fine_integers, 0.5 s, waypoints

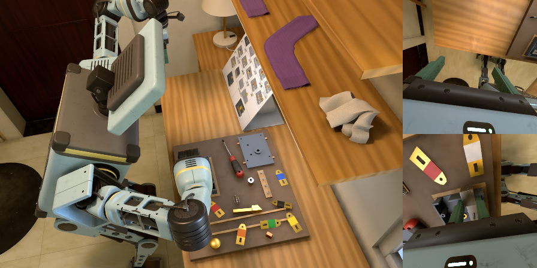R 360 -139 53, 0 1 -100, -100 -4 0, 26. L 317 364 324, 0 0 -100, 0 -100 0, 110. Base. Camera 383 -764 1152, 2 63 -78, 99 -13 -7
35970,-13921,5276,-22622,21660,102,2550,31672,36433,32425,31410,-8,1,11000,0,0,0

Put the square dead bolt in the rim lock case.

35991,-13925,4692,-22614,21643,99,4050,31655,36443,32427,31410,-7,2,11000,2,3,0
